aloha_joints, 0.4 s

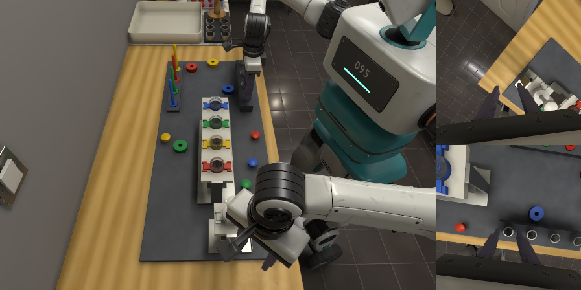R joints 100 78 -99 139 -88 89 -99, 296 -287 84, 0 0 -100, -34 -94 0, 46. L joints 120 36 -119 73 -64 88 59, 548 268 195, 0 0 -100, 47 -88 0, 50. Torso joints 391. Base. Camera 691 401 777, -23 -57 -79, -93 36 2
[2.093, 0.622, -2.077, 1.281, -1.117, 1.529, 1.030, 0.39, 1.750, 1.363, -1.732, 2.428, -1.533, 1.551, -1.729, 0.36, 0.391, 0.000, 0.000, 0.000]

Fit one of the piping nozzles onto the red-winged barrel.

[2.093, 0.622, -2.077, 1.281, -1.117, 1.529, 1.030, 0.39, 1.711, 1.361, -1.755, 2.428, -1.585, 1.516, -1.727, 0.36, 0.391, 0.000, 0.000, 0.000]
